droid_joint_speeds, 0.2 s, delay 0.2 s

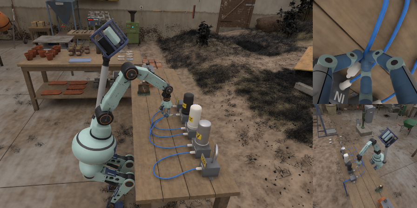R joints -16 13 102 -3 50 -91, 457 130 68, 5 3 -100, -32 95 1, 1, tips 0 -13 147, 7 4 147, -3 5 147. Torso joints 93. Base. Camera 155 -1310 1015, 13 86 -50, 99 -12 4

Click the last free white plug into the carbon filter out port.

[0.02, 0.10, -0.05, -0.10, -0.03, 0.55, 0.68, 0.000, -0.034, 0.050, 0.035, 0.020, 0.080, -0.035, 0.019, 0.080, 0.000, 0.000, 0.000, 0.00]
